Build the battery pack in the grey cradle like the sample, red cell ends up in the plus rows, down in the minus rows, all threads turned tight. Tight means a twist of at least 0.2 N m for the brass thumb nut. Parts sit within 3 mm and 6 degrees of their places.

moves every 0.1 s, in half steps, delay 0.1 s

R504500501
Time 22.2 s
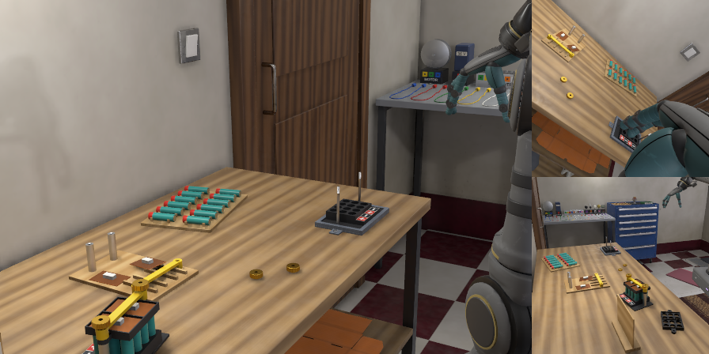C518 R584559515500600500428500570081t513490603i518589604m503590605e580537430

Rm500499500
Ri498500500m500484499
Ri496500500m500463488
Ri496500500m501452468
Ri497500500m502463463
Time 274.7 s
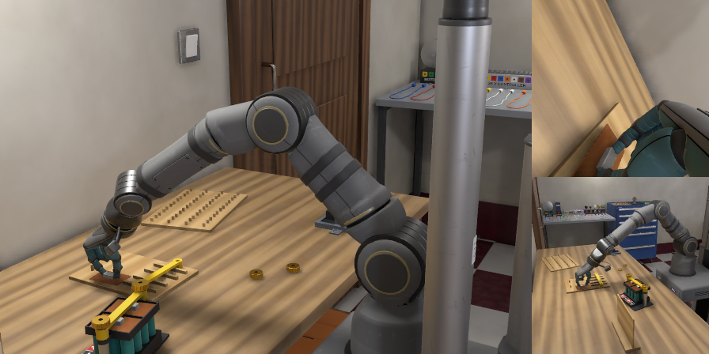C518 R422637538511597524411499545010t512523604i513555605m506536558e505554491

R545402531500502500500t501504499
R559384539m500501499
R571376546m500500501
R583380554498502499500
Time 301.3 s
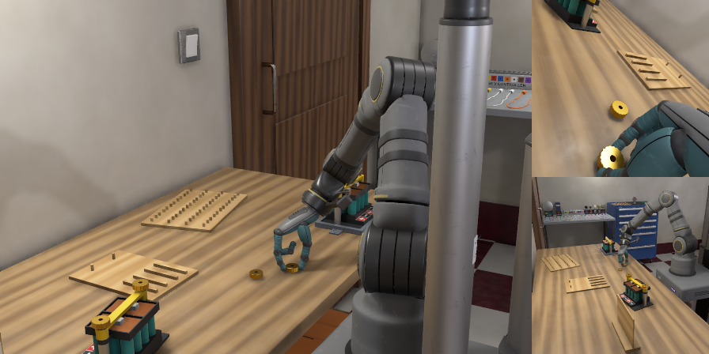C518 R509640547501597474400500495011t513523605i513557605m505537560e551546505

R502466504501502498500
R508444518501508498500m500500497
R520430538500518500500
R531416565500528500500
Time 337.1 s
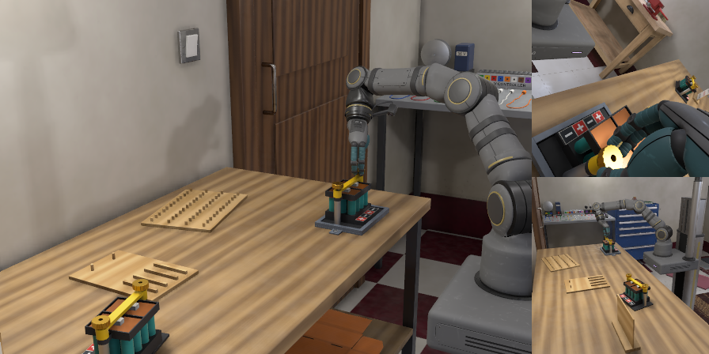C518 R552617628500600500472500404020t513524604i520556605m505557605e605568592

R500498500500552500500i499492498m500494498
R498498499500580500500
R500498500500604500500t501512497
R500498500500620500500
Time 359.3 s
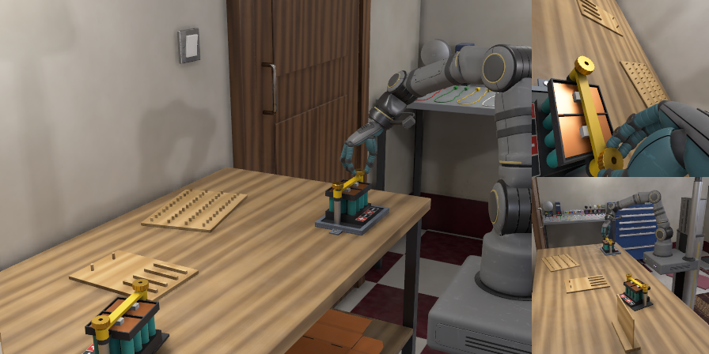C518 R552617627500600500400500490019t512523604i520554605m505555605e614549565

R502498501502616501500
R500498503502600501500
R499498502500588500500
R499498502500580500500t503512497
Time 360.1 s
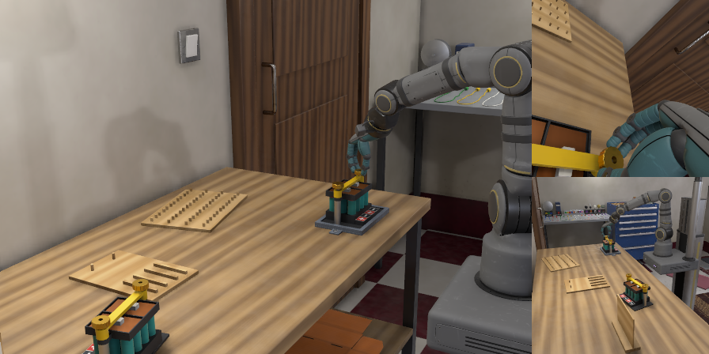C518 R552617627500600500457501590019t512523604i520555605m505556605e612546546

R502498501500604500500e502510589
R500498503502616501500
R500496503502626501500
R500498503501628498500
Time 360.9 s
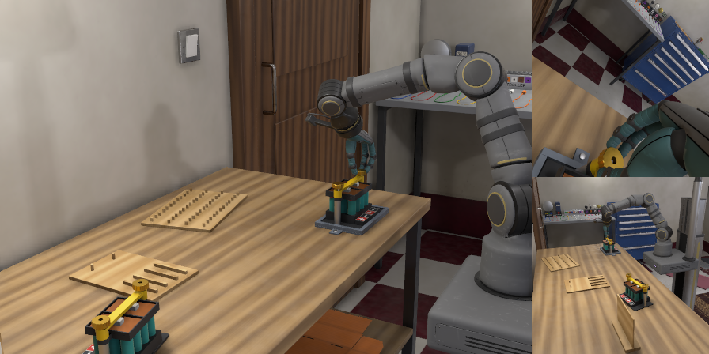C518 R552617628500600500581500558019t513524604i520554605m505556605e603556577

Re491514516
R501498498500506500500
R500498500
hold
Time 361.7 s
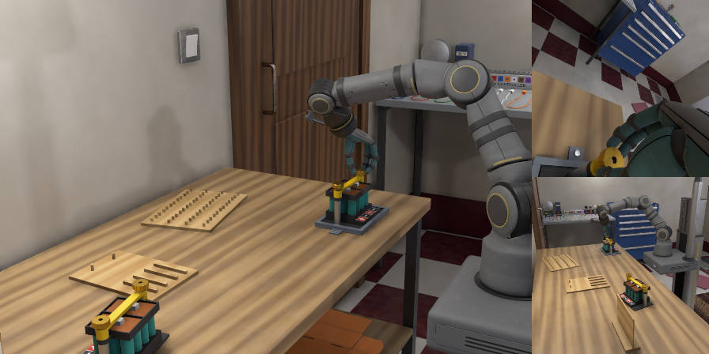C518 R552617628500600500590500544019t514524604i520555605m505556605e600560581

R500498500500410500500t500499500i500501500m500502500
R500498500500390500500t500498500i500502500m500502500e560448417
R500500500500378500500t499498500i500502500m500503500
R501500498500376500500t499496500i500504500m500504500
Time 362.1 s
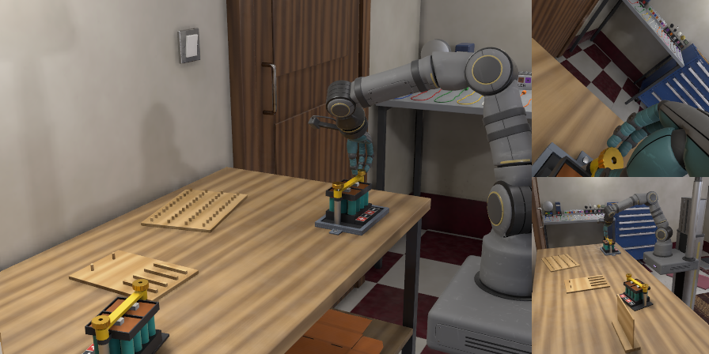C518 R552617628500600500561500579023t514522605i520556605m505558605e607552571

R501502498500382500500m500502500
R500500500500394500500
R497498503502404501500
R498496506502414501500i500501500
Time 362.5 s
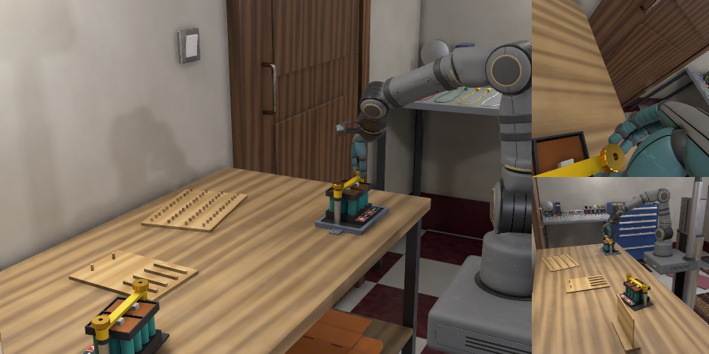C518 R553618627501600499487501599030t513518605i520560605m505561605e611547550

R498494506502418501500
R499496504502420501500
R500498503500420500500
R499500502500412500500
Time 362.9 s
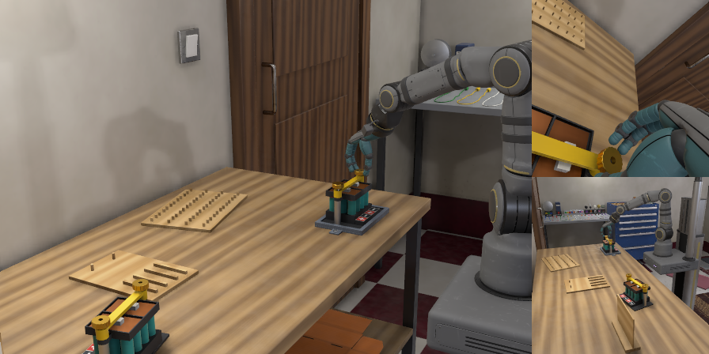C518 R553617627500600500441500581030t513518605i520561605m505561605e612546546

R499500502500402500500
R499500502499388502500
R499500502499378502500
R499500502500372500500
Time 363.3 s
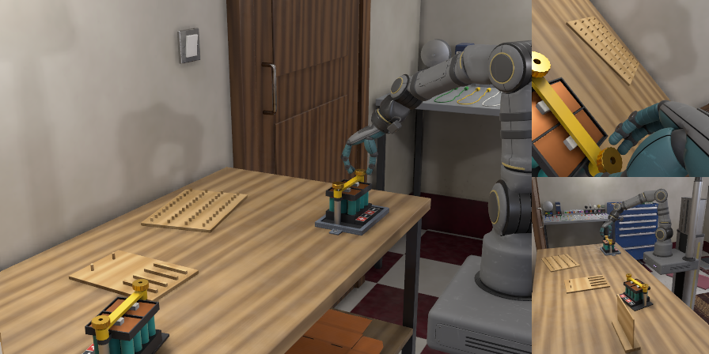C518 R553617627501600500409501542030t513518605i520561605m505561605e614547554

R499500502502368501500e509540620
R500500500502368501500
R502500501499370502500
R500500500500374500500
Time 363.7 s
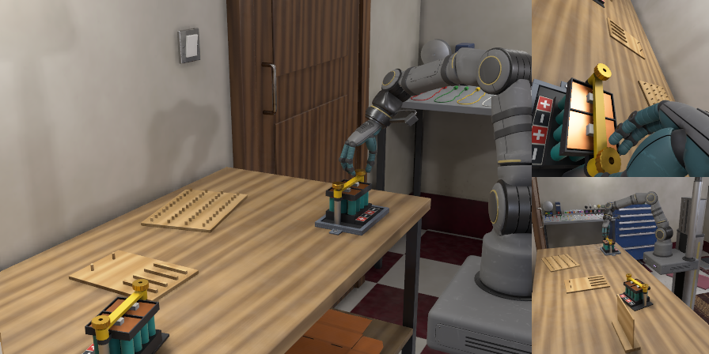C518 R552617627500600501410500456030t513518605i520561605m505561605e615553574

R500502500498380499500
R500502500498400499500
R500500500498422499500
R500500500500454500500
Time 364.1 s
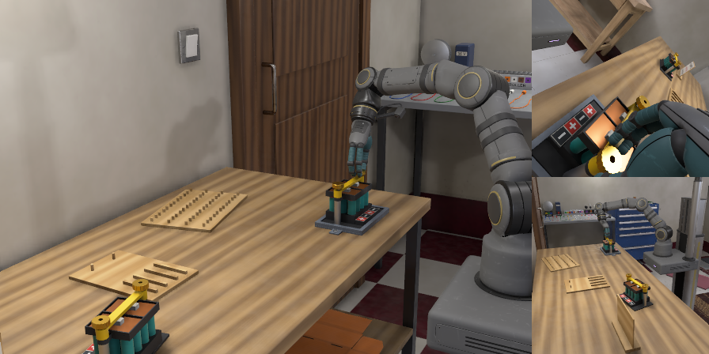C518 R553617628500600500458500409030t513518605i520561605m505561605e609564590

R500498500
hold
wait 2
Rt499503500i500497500m500498500
Rt499505500i500495500m500496500
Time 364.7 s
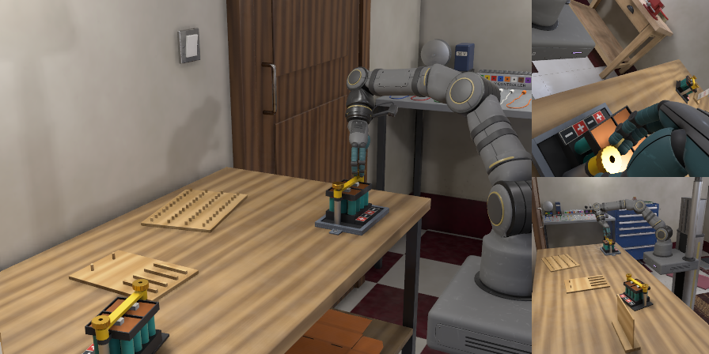C518 R553617627500600500472500404030t513518605i520561605m505561605e606568593

Rm500496500
Rt500505500i500495500m500496500
Rt500502500i499499500m500501500
Rt501507498i499498499m500499499
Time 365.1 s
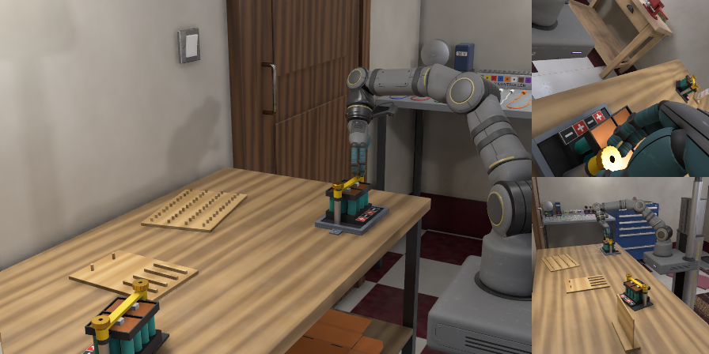C518 R553617628500600500471500404022t512522605i521556606m505556605e606568593

Rt501511497i499496499m500497499
Ri499495499m500496499
R498500499500502500500t501512497i499493499m500495499
R498500499500516500500i499493498
R500500500500536500500
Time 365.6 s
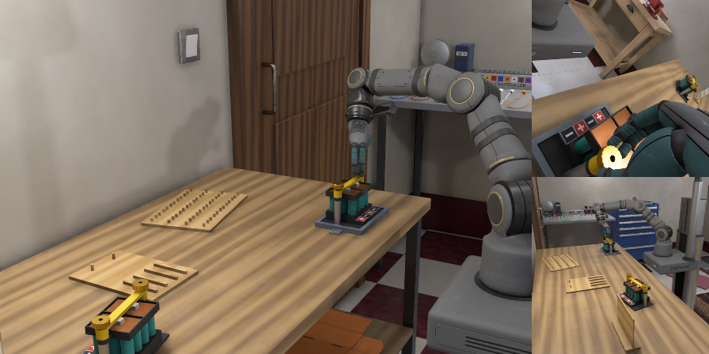C518 R553617628500600500471500404020t512523604i520556605m505555604e606568593

R500500500500566500500t501509498i499496499m500498500
R500498500500590500500
R498498499500610500500m500498499
R498498499500622500500
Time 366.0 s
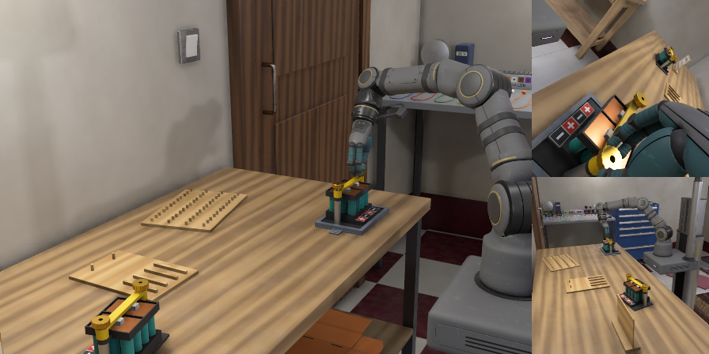C518 R553617628500600500442500419020t512523604i520556605m506555605e611562588

R498500499500628500500
R498500499500630500500t502512497i500495499m499497499
R500500500500632500500t503513496i500494498
R499498502502630501500t503514496m500496498
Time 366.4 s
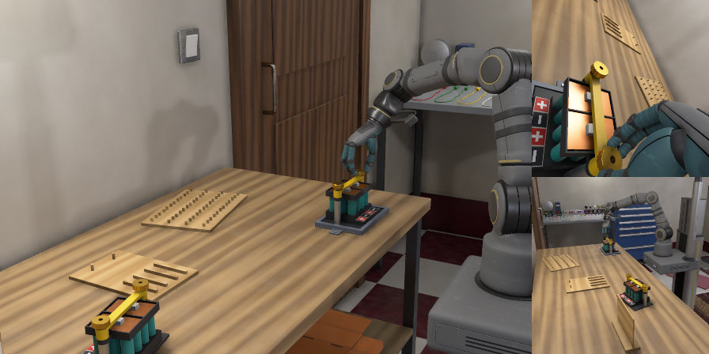C518 R553617627500600500404500471020t511523604i520555605m506555604e615551570

R499498502502624501500
R497498500502614501500
R497498500500600500500t503512497
R497498500500588500500
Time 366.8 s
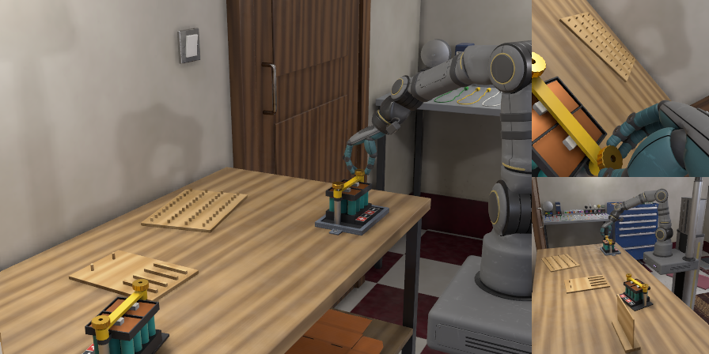C518 R553617627500600500416500554019t511524604i521555605m506555604e613547551

R497498500500580500500
R497498500500578500500
R497498500500580500500
R497500500501584498500
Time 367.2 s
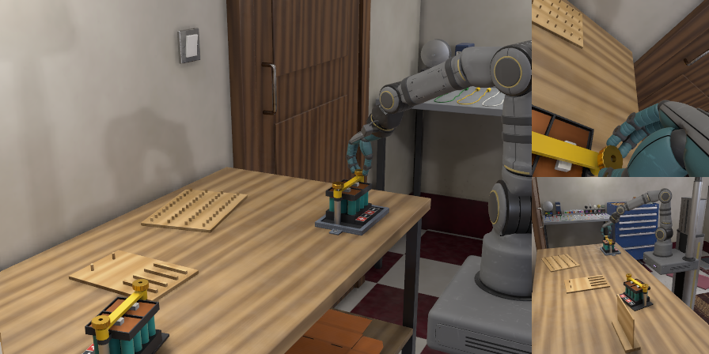C518 R553617627500600499448501585019t511524604i521555605m506556604e612546546

R497500500501594498500
R497498503501602498500e506510596
R497496503500616500500
R499496504502624501500t504511497i498492498m499493498
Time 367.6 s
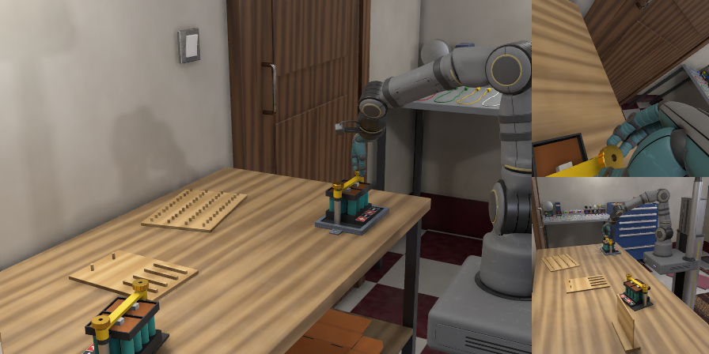C518 R553617627500600499505501600019t511525604i521556605m506556604e611547553

R499498504501626498500
R500498503501622496500
R500500500500604497500
R500500500500580497500i499493498m500496498
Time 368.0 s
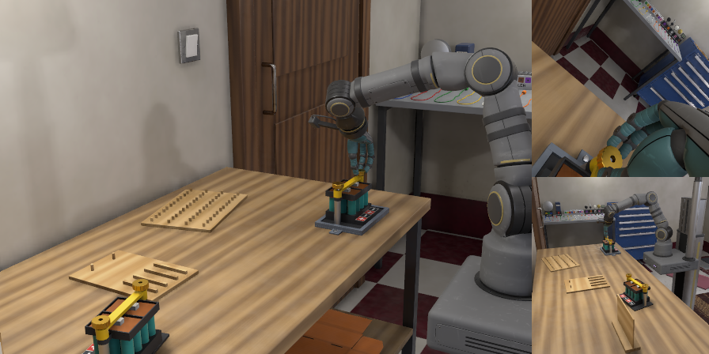C518 R552617627499600500571501571019t513524604i520555605m505555604e606554574

R502498501500548497500
R502498501t502510497i499494498m500497499
hold
Rt502511497
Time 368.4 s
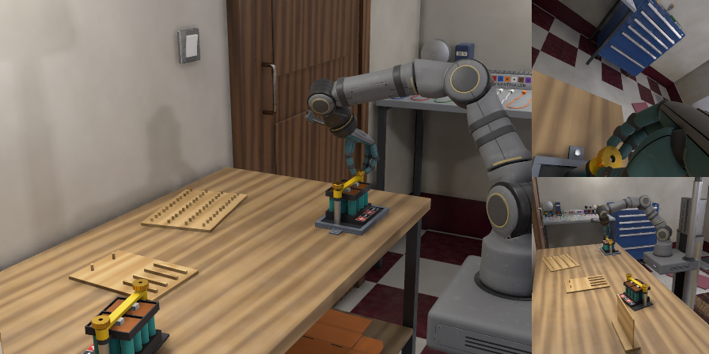C518 R552617627500600500591500541019t513524604i520555605m505555604e599559580

Ri499494499
R500498500500498500500t501509498i499496499
R502500501500484500500t500503500i500498500m500499500e513494498
R502500501500464500500t500499500i500501500m500501500
R502500501499436502500t500499500
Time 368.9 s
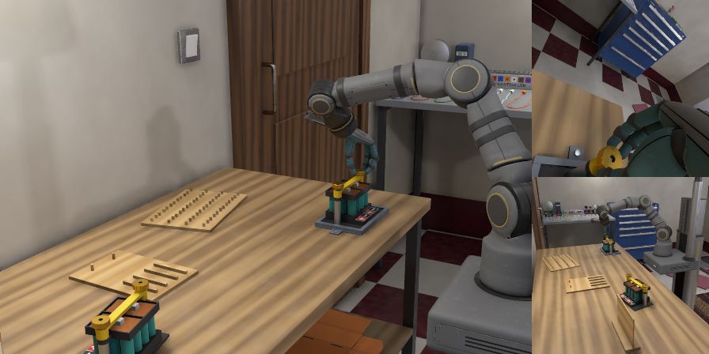C518 R552617627500600500589500545020t513523605i520556605m505555604e600559580

R502498501500412500500t500498500i500502500m500502500
R500498500500392500500t500498500i500503500m500503500e560450419
R500498500500380500500t500497500m500504500
R501500498500378500500m500502500
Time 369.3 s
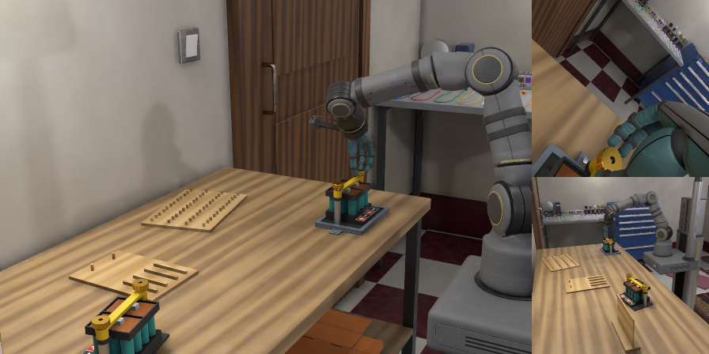C518 R552617628500600500554500584025t513520605i520558605m505558604e608553572

R501502498500380500500t500498500i500502500m500502501
R498502499500392500500
R497498503502404501500
R498494506502414501500
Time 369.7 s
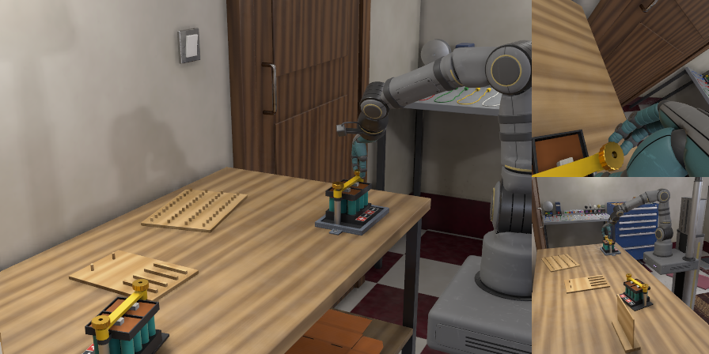C518 R553618627501600499487501599030t513518605i521561605m505560605e611547550

R498494506502420501500
R499498504502422501500m501501500
R499500502502424501500
R499500502502428501500
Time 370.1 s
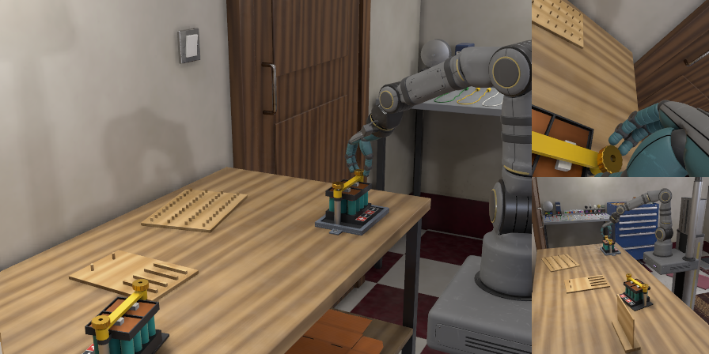C518 R553617627500600500443500582030t513518605i520561605m505561605e612546546

R499498502500436500500
R499500502500456500500
hold
hold
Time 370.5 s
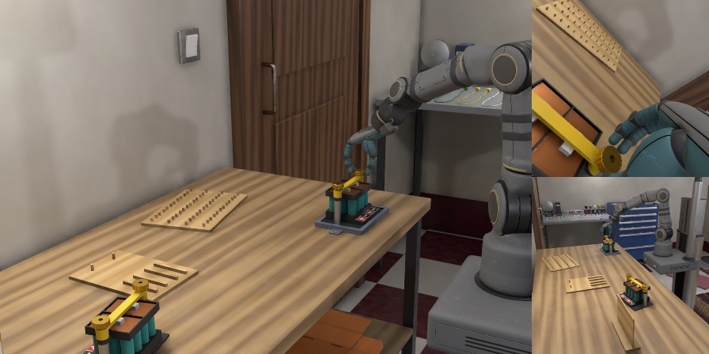C518 R553617628500600500418500558030t513518605i520561605m506561605e613546550

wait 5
R502500501
hold
hold
hold
Rt500504500i500497500m500497500
Rt500506500i500495500m500495500
Rm500495500
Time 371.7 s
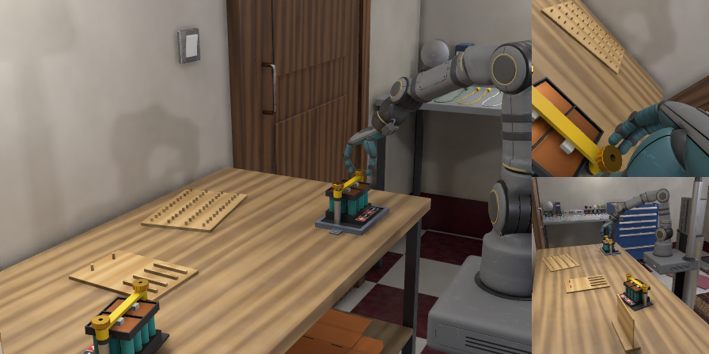C518 R553617628500600500418500557028t513519605i520559605m506560605e613546550

Rt500501500i499499500m500499500
Rt500504499i499498499m500499499
Rt500508498i499496499m500497499
R499500502500502500500t500505498i500498499m500498499
R499500502500516500500i500497499
R499500502500534500500t500505498m500498499
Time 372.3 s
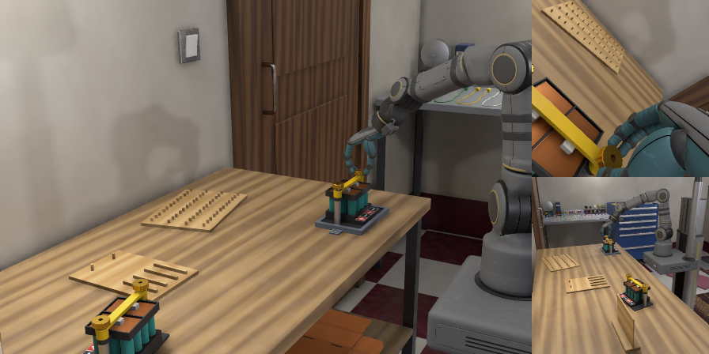C518 R553617628500600500418500557020t513524604i520557605m506557605e613546550

R500500500500554500500t501508498i499496499
R500500500500568500500m499497499
R500500500500574500500
R499500502500578500500
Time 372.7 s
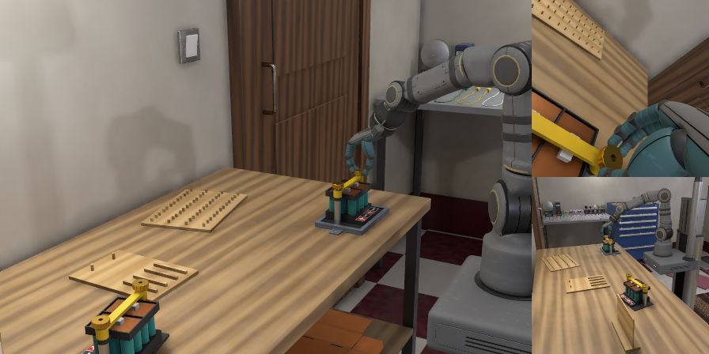C518 R553617627500600500436500577020t512524604i520557605m506557605e613546547

R499500502497580500500m500497499
R500500503498586499500
R502500501500596500500
R500498503503608500500t502508498i499495499m500496499e510514607
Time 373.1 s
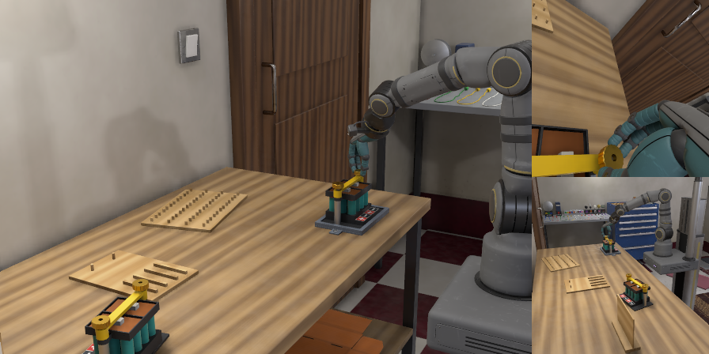C518 R553618627501600499478501598020t512525604i520557605m505557605e611546548

R500498503503620500500t502509498i499494499
R500498506502628501500t502510497i499493498m500495498
R502500504503628500500
R500500503501622498500t502512497i499493499e437558596
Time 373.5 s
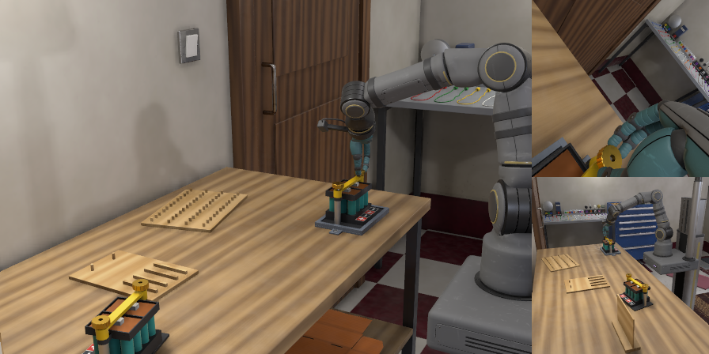C518 R553617627499600499545501590020t513524604i520556605m505556604e611550567

R500500500500602497500t502513497i499494499m500496499
R502500501498580499500
R503500500498548499500
R503500500500524500500t503509498i499496499m500498499
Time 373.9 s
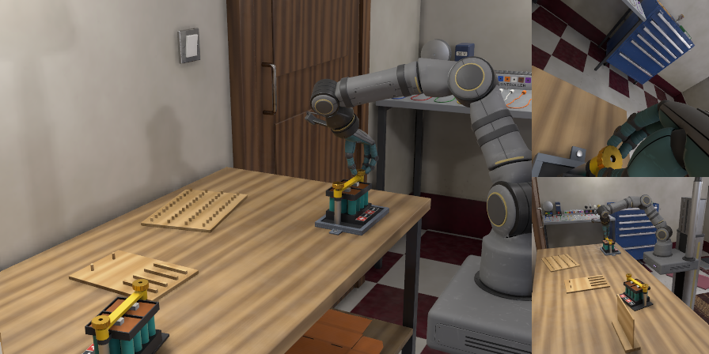C518 R552617628500600500590500545019t512524604i520556605m505556604e601559581

Rt503510497i499495499m500497499
Ri499496499
Rt503511497i499495499
R502500501500496500500t502509498i499496499
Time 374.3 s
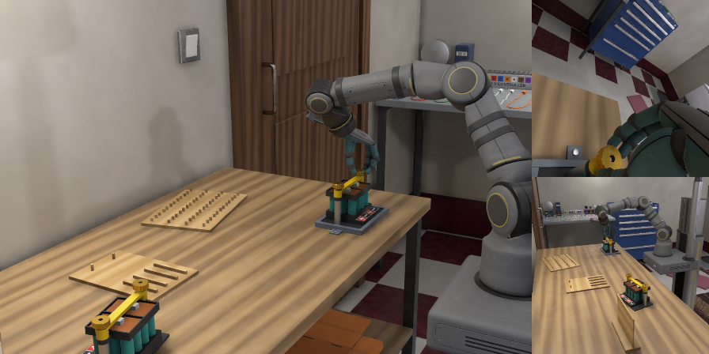C518 R553617628500600500594500535020t512523604i520556605m505555604e599561582

R502500501500482500500t501503500i500499500m500499500
R500500500500462500500t500499500i500501500m500501500
R500500500500432500500t500499500i500502500m500502500e539468468
R499500502500406500500t500498500i500502500m500503500
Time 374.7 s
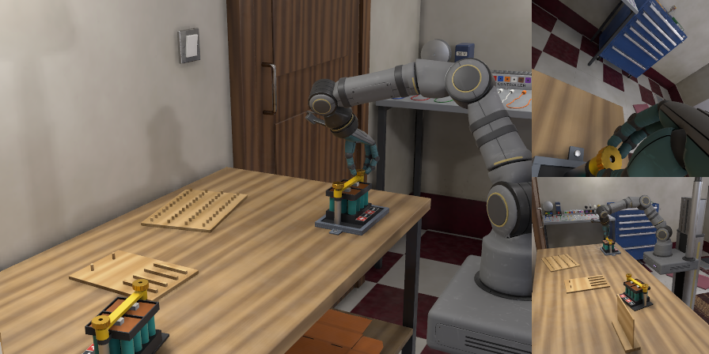C518 R553617628500600500588500547022t512522605i520557605m505556605e600559581

R500498500500386500500t500498500i500502500m500503500
R500498500500374500500t500497500i500503500m500503500
R501498498500374500500t500497500
R501502498498380499500
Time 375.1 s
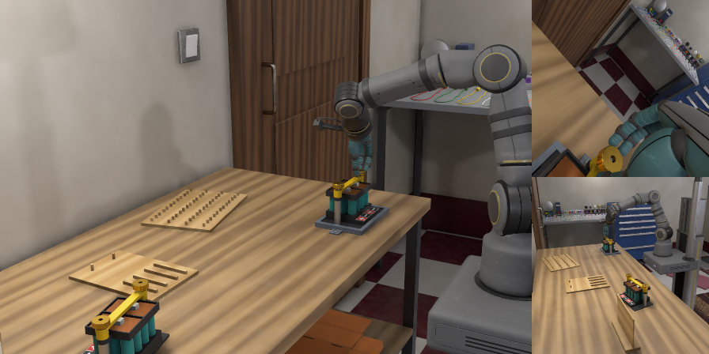C518 R553617628500600500548500588026t512520605i520559605m505559605e610551569

R500502500500392500500
R497500503502402501500m500501501
R498496506503412503500
R498494506503418503500
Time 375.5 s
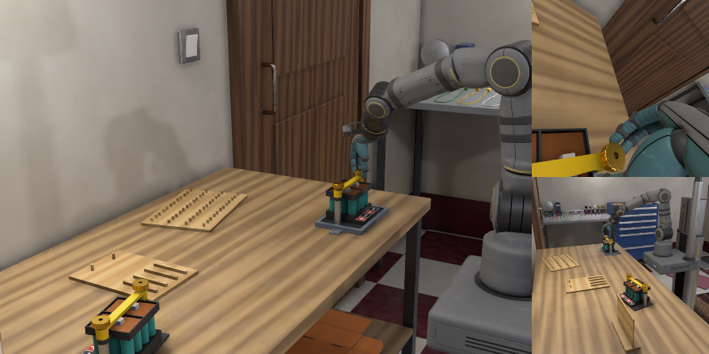C518 R553618627501600499482501598030t512518605i520561605m505560605e610547547

R499496504502420501500
R499498502500418500500
R499500502500410500500
R499500502500400500500
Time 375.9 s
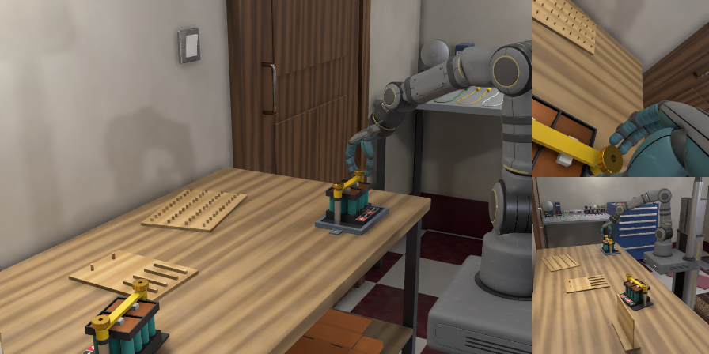C518 R553617628500600500433500574031t512518605i520561605m505561606e612546547

R499500502500388500500
R499500502500376500500
R499500502500372500500e517528614
R499500502499376502500
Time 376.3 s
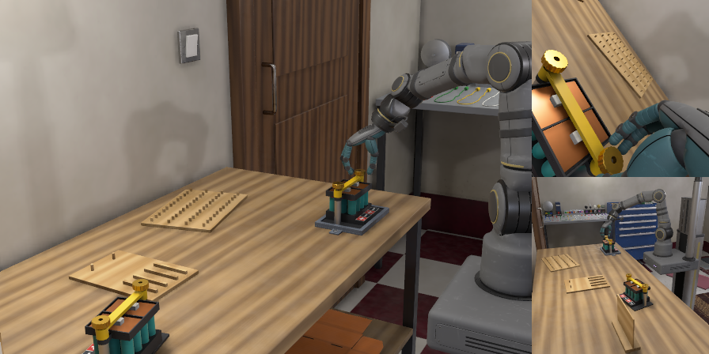C518 R553617628501600500401501516031t512518605i520561605m505561606e614547558

R500500503499396502500
R502500501500420500500
R500500500500452500500
hold
